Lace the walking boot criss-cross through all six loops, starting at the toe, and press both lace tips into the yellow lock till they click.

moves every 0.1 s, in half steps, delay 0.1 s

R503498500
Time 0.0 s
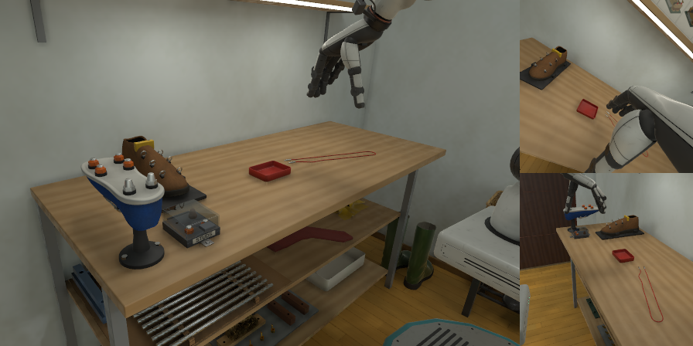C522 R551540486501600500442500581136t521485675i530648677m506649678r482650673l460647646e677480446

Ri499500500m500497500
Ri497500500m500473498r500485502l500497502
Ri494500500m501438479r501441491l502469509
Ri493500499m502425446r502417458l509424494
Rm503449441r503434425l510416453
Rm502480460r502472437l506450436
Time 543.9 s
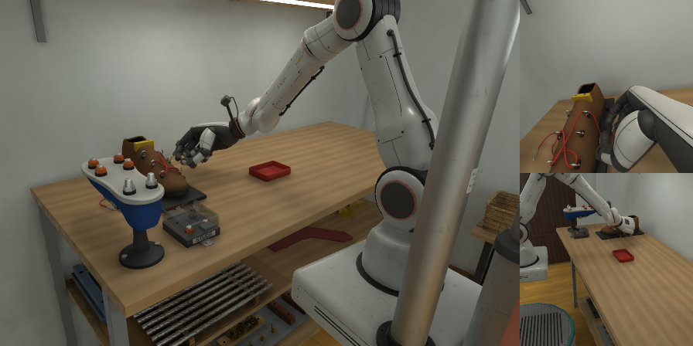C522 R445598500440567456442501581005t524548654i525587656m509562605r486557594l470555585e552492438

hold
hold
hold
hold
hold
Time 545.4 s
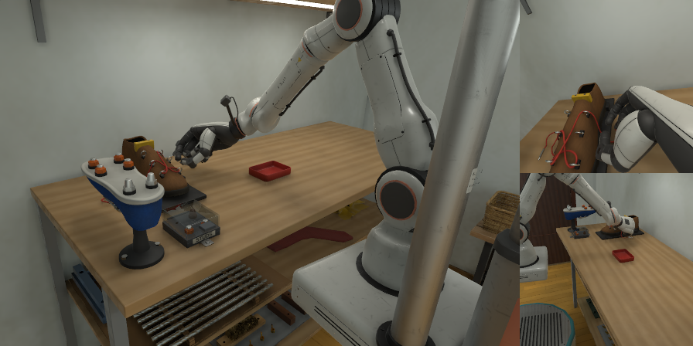C522 R445598500440567456441501581005t524548654i525587656m509562605r486557594l470555585e552492438

hold
hold
hold
hold
hold
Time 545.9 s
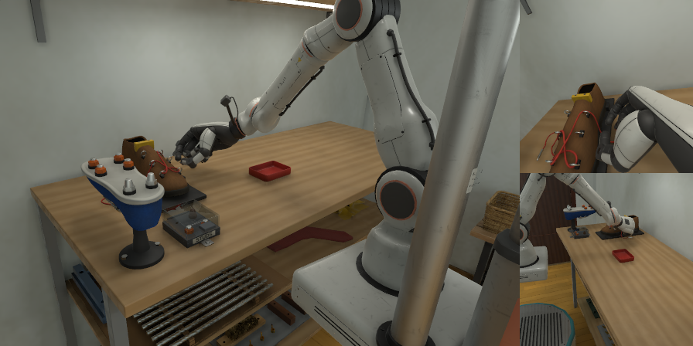C522 R445598500440567456441501581005t524548654i525587656m509562605r486557594l470555585e552492438

hold
hold
hold
hold
hold
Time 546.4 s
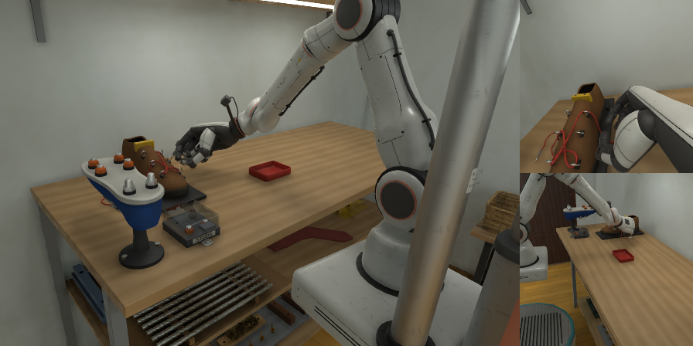C522 R445598500440567456441501581005t524548654i525587656m509562605r486557594l470555585e552492438

hold
hold
hold
hold
hold
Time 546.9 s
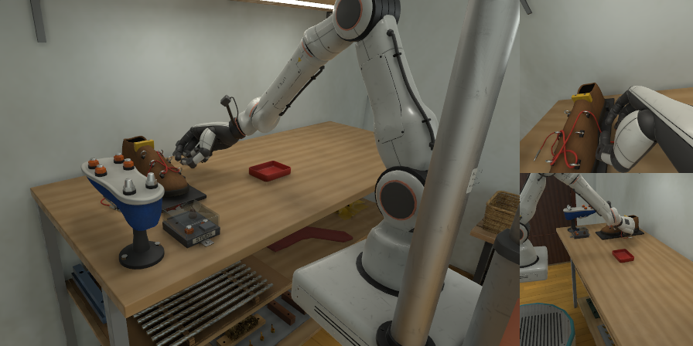C522 R445598500440567456441501581005t524548654i525587656m509562605r486557594l470555585e552492438

hold
hold
hold
hold
hold
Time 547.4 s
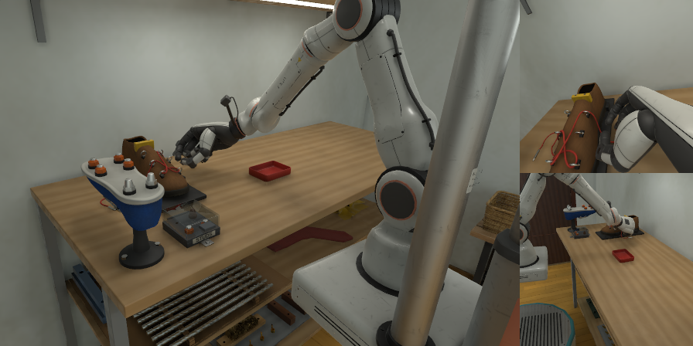C522 R445598500440567456441501581005t524548654i525587656m509562605r486557594l470555585e552492438

hold
hold
hold
hold
hold
hold
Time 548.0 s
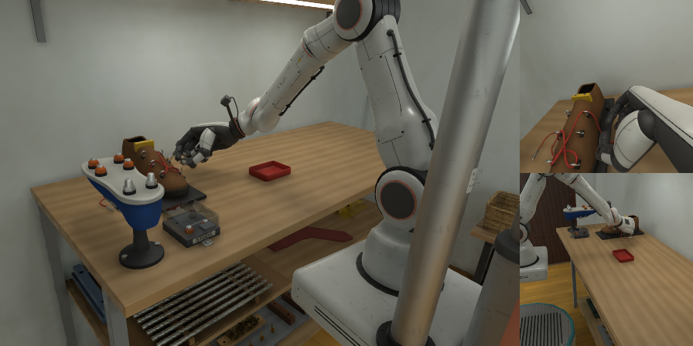C522 R445598500440567456441501581005t524548654i525587656m509562605r486557594l470555585e552492438

hold
hold
hold
hold
hold
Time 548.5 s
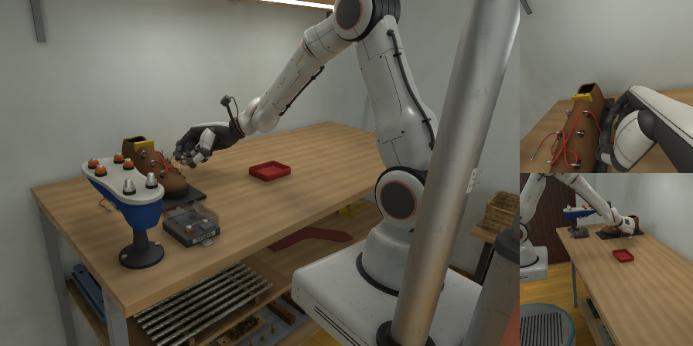C522 R445598500440567456441501581005t524548654i525587656m509562605r486557594l470555585e552492438

hold
hold
hold
hold
hold
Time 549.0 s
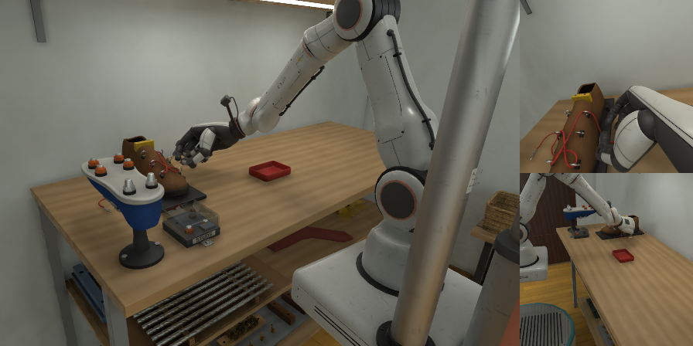C522 R445598500440567456441501581005t524548654i525587656m509562605r486557594l470555585e552492438

hold
hold
hold
hold
hold
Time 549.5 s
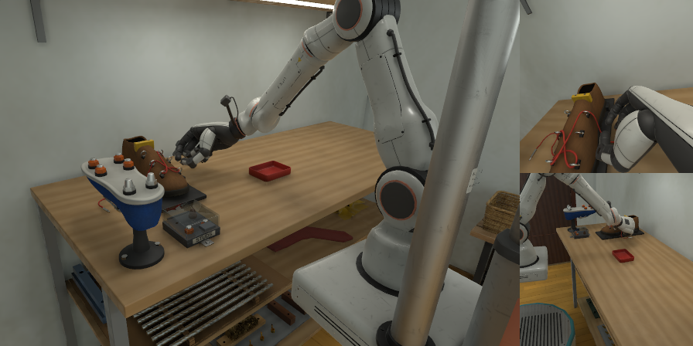C522 R445598500440567456441501581005t524548654i525587656m509562605r486557594l470555585e552492438

hold
R499500499
R493504498500500503500
R487510498498500504500
R486514496498500504500
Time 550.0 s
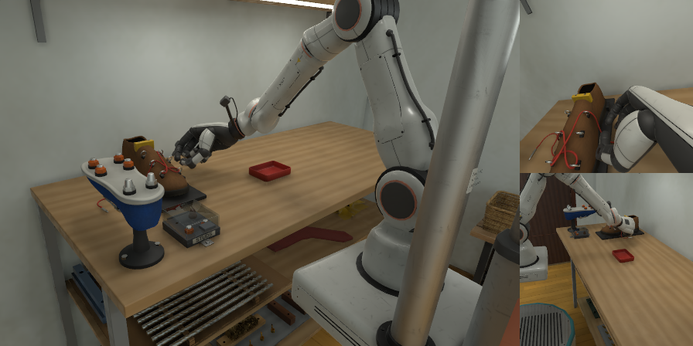C522 R444599500440567456441500581005t524548654i525587656m509562605r486557594l470555585e551493439

R487514495498500504500
R490510495
R493506495
R496502496
R500500497
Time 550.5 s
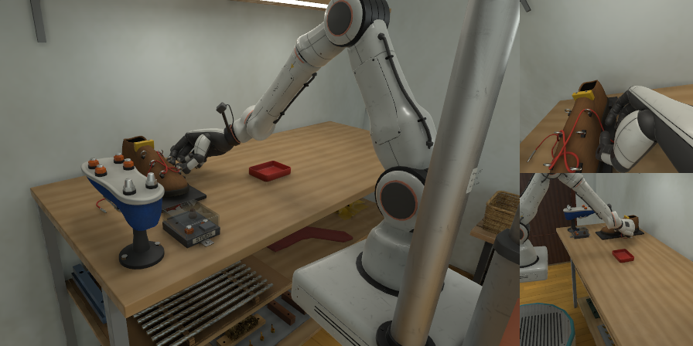C522 R440602499438565455441500581005t524548654i525587656m509562605r486557594l470555585e548495441

hold
hold
Rt500502500i500498500
Rt500504500i500496500
hold
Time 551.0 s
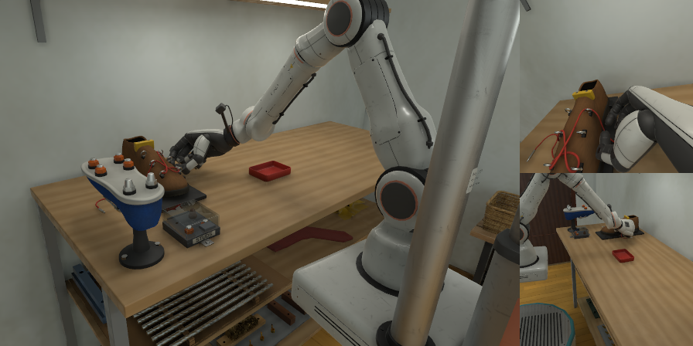C522 R440602498438565455441500581002t524550654i525585657m509562605r486557594l470555585e548495441

Rt500503500i501496500
Rt500503500i501496500
Ri501496500
Rt500503500i500496500
Rt500503500i500496500
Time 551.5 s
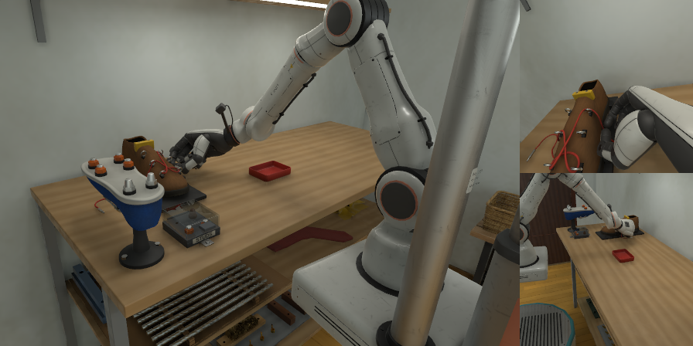C522 R440602498438565455441500581000t524554654i526579657m509562605r486557594l470555585e548495441

Rt500503500i500496500
Rt500504500
Rt500499500i500501500
Rt500502499i500498498m499500499r500500499l500501499
Rt501503499i501496498m500499495r500500496l501501496
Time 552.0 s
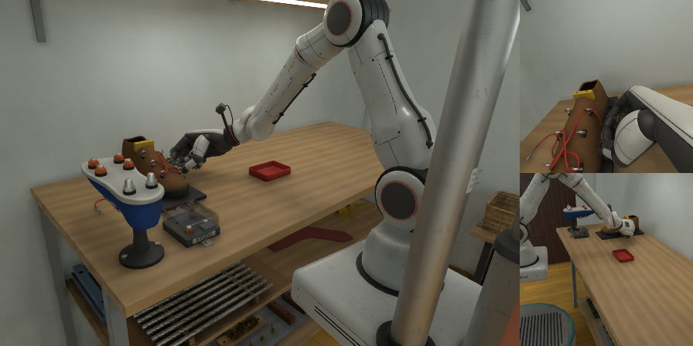C522 R440602498438565455441500581000t524557654i526576657m509562605r486557594l470555584e548495441

R504492502
R510486505t500501500i500498500m500500495r500500496l501501496
R511482506t500501499m500500495r500500496l500501497
R510484505r499501496l500501497
R506488503m500501498
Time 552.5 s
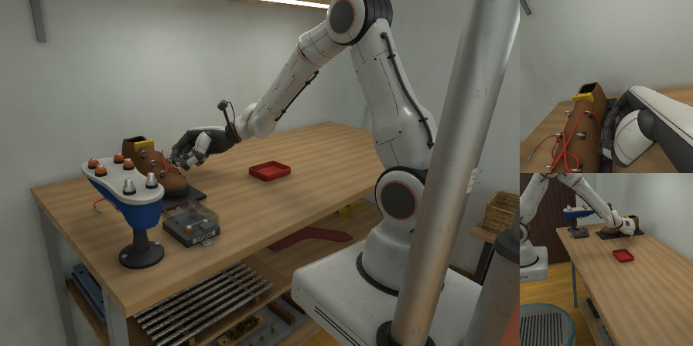C522 R442600500438565456441500581000t524557654i526575657m509562597r486557587l470557578e550494440

Rr499501499
hold
Rr500501500
hold
hold
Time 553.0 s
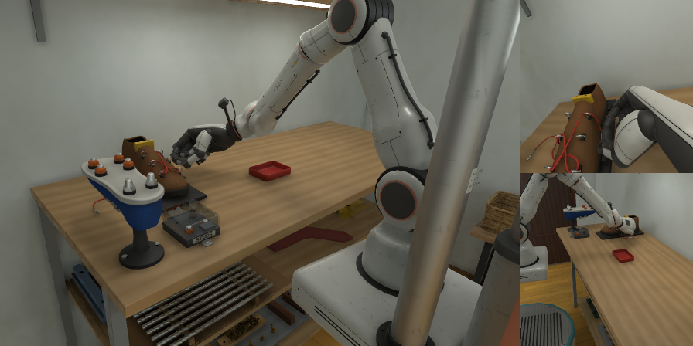C522 R442599500438565455441500581000t524557654i526575657m509563596r486558586l470557577e550493440

hold
hold
hold
hold
hold
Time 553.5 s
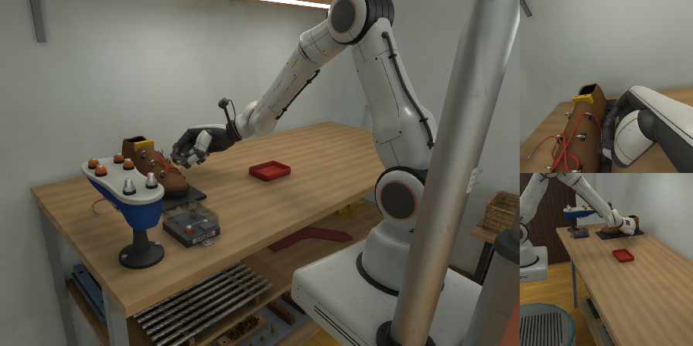C522 R442599500438565455441500581000t524557654i526575657m509563596r486558586l470557577e550493440

hold
Rt500500499i500500499m500500501r500500501l501500501
Rt500496500i500505500m500499504r500500503l501499503
Rt500492500i499510500m499499507r500499507l501498504
Rt500492501i499510501m499500507r500499506l501498504
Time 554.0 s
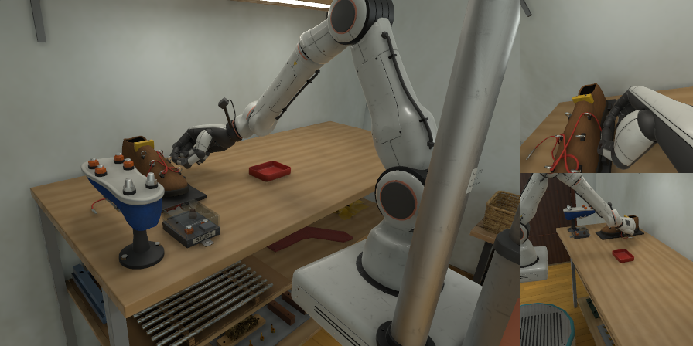C522 R442599500438565455441500581000t524553654i526580657m509562601r486558590l470556580e550493440

Ri499507500m500500503r500500503l500500502
Rm500500502r500500502l500500502
Rr500500501l500500502
hold
R501500499499500501500
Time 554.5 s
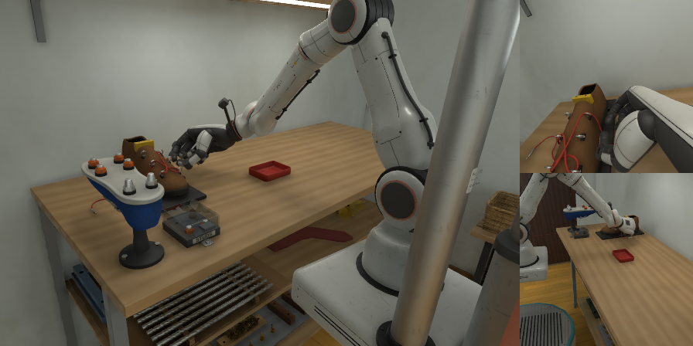C522 R442599500438565455441500581005t524548655i525587657m509562605r486557594l470555584e550493440

R497504500497500503500
R493508501495500507500
R489510499494500508500
R489510497497500506500
R489508494498500504500
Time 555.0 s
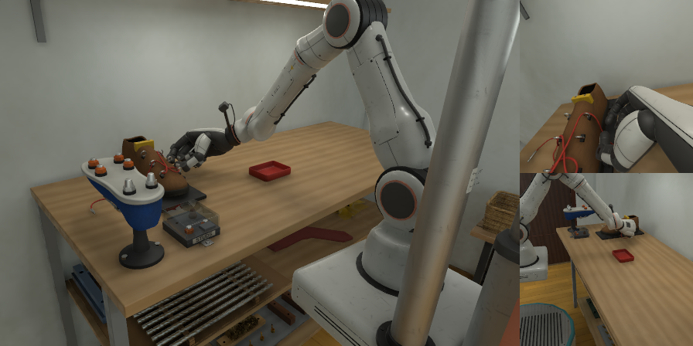C522 R439602499435560453441500581005t524548655i525587657m509562605r486557594l470555584e548496443

R493506495
R497502497
R499500496
hold
hold
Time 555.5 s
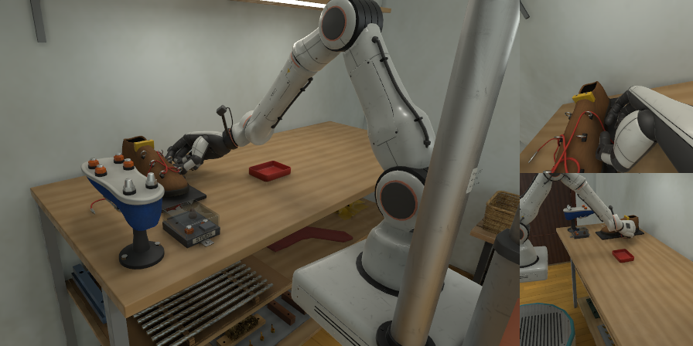C522 R438603499435559453441500581005t524548655i525587657m509562605r486557594l470555584e546497443

hold
hold
hold
hold
hold
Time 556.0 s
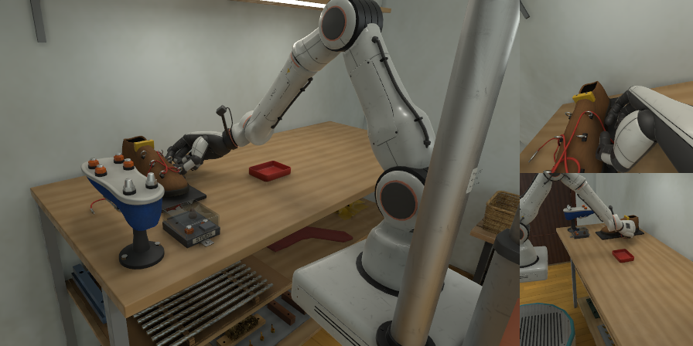C522 R438603499435559453441500581005t524548655i525587657m509562605r486557594l470555584e546497443

hold
hold
hold
hold
hold
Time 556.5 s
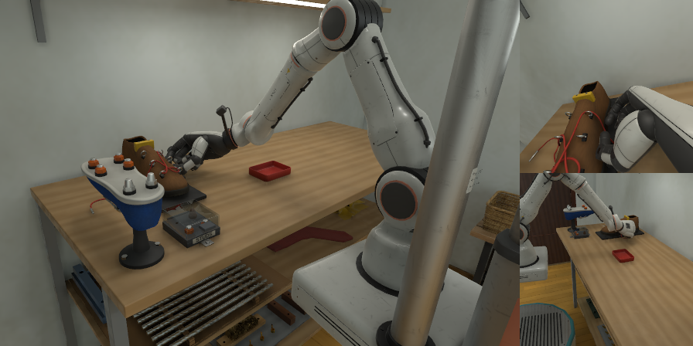C522 R438603499435559453441500581005t524548655i525587657m509562605r486557594l470555584e546497443

hold
hold
hold
hold
hold
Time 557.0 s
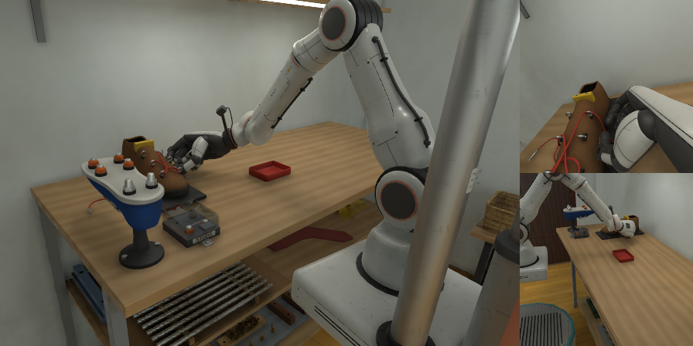C522 R438603499435559453441500581005t524548655i525587657m509562605r486557594l470555584e546497443

hold
hold
hold
hold
hold
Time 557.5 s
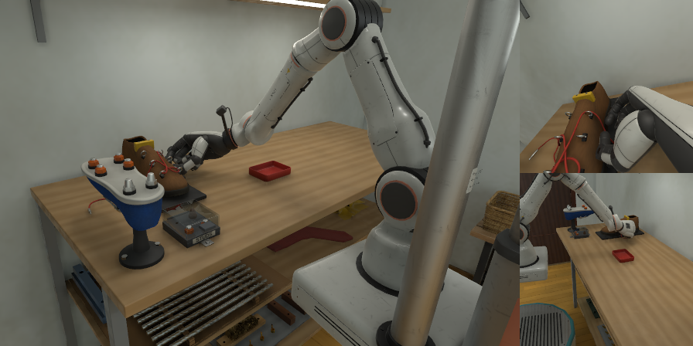C522 R438603499435559453441500581005t524548655i525587657m509562605r486557594l470555584e546497443

hold
hold
hold
hold
hold
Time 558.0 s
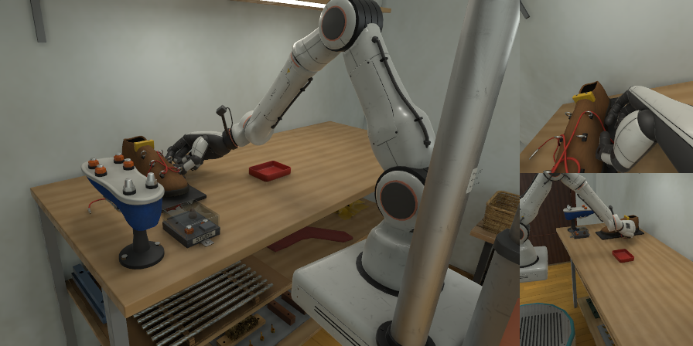C522 R438603499435559453441500581005t524548655i525587657m509562605r486557594l470555584e546497443

hold
hold
hold
hold
hold
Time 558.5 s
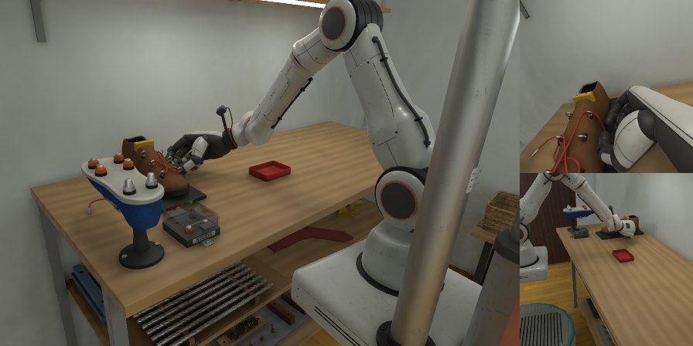C522 R438603499435559453441500581005t524548655i525587657m509562605r486557594l470555584e546497443

hold
hold
R501500499
R502500496t500503500i500498500
Rt500505500i500496500
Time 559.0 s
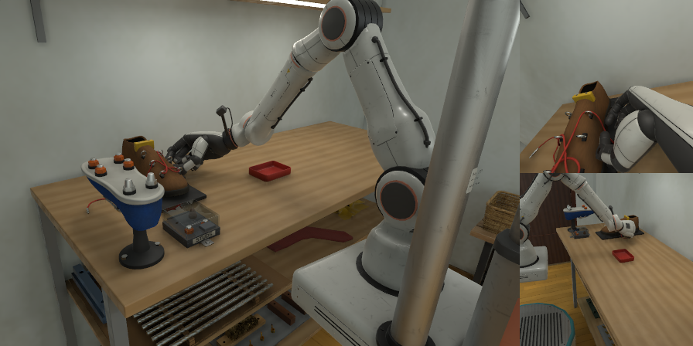C522 R438603498435559453441500581004t524549655i525587657m509562605r486557594l470555584e546497443

hold
Rt500503500i500496500
Rt500503500i500496500
Rt500503500i500496500
Rt500503500i501496500
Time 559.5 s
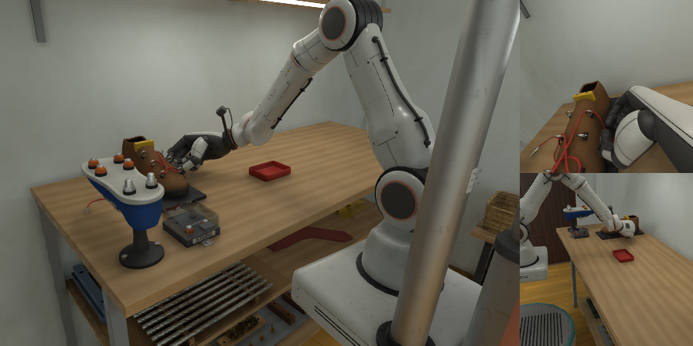C522 R438603498435559453441500581000t524554655i526581657m509561605r486557594l470555584e546497443

Rt500504500i501496500
Rt500504500i501496500
Rt500500499i500500499
Rt500502498i500497498m500500498r500500498l500501499
Rt500503498i500496498m500500495r500500496l501501496
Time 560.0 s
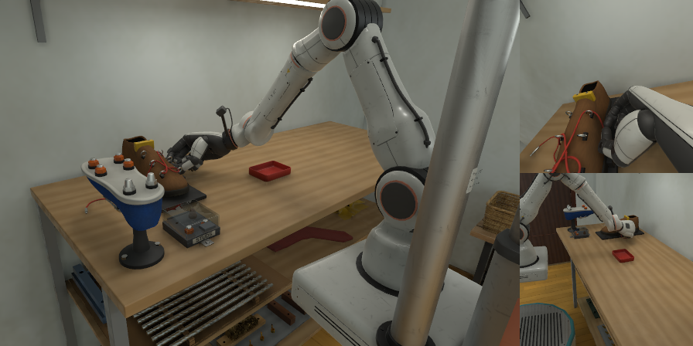C522 R438603498435559453441500581000t524558654i527578656m509562604r486557593l470555584e546497443

Rt501503499r500500496
R503496500m500500495r500500496l501501496
R504490502m500500496r500500496l501501497
R504484504i500497499m500500496r500500496l500501497
R505480506m500500496r500501496l500501497
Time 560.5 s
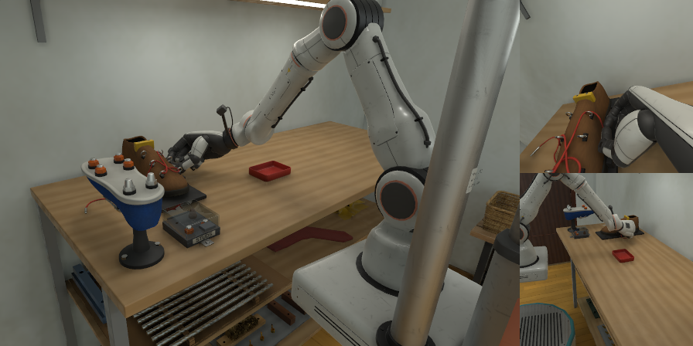C522 R438601499435559453441500581000t525558654i526576656m509562597r486557587l470557578e547496443

R507478507m500500496r500501496l500501497
R507478507m500501497r499501497l500501497
R505482506m500501498r499502498
R504488504r499502498
hold
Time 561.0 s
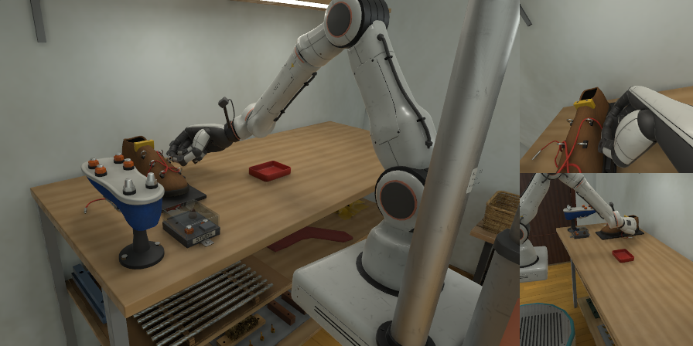C522 R439597501435559453441500581000t525558654i526576656m509563592r486559582l469559574e549495442

hold
Rt500501499i500499499
Rm500500502r500500502l501499502
Rm500500503r500500503l501499503
Rm500500503r500499503
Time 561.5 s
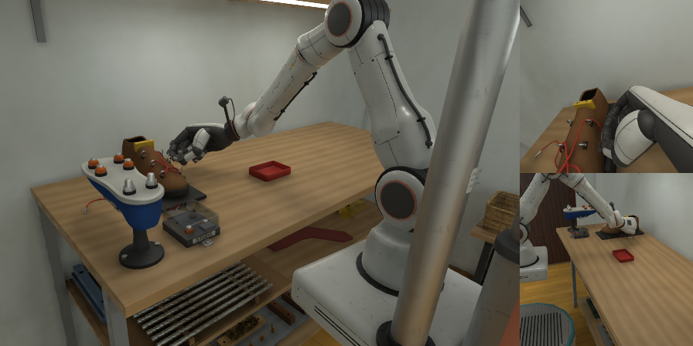C522 R439597501435559453441500581000t524558654i526576656m509563594r486559584l470558576e549495442

Rm500500502r501499502l500499502
Rm500500502
Rr500500501
hold
Rl501500500
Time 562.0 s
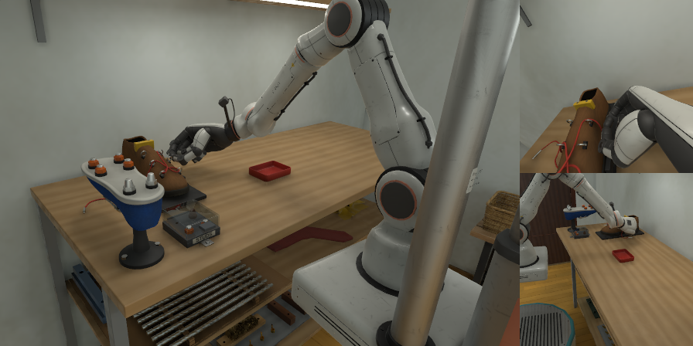C522 R439597501435559453441500581000t524558654i526576656m509562596r486559586l469557578e549495442

hold
R500486500503500494500
R497470503509500483500
R494458505515500478500
R494458505517500477500
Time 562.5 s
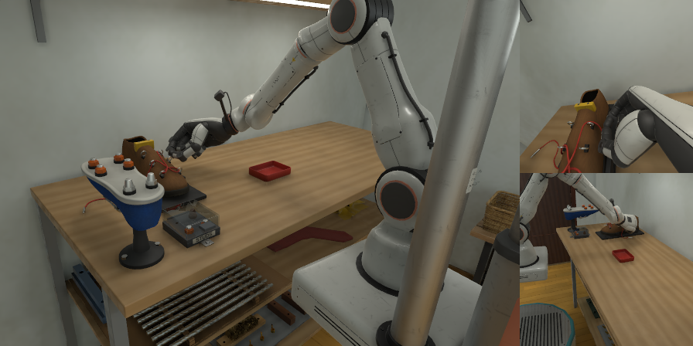C522 R439592502441568457441501581000t524558654i526576656m509562596r486559586l470557578e550492437

R497470503512500484500
R500484503
hold
hold
hold
